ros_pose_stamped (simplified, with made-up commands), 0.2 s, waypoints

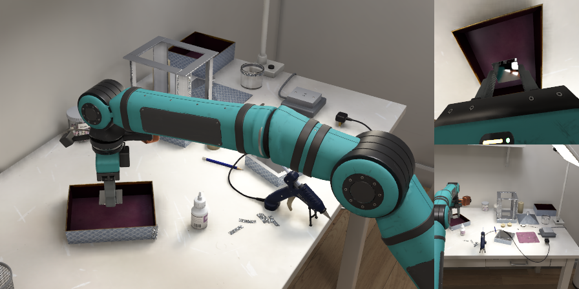R 1010 38 830, 0 0 -100, 60 -80 0, 49. Camera 263 940 1714, 40 -74 -54, -87 -50 4
pose: {position: {x: 1.0101, y: 0.0383, z: 0.8304}, orientation: {x: 0.948, y: 0.318, z: -0.001, w: 0.000}}
gripper: {position: 0.0490}

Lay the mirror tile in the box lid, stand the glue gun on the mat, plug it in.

pose: {position: {x: 1.0111, y: 0.0385, z: 0.8059}, orientation: {x: 0.948, y: 0.318, z: -0.001, w: 0.000}}
gripper: {position: 0.0441}
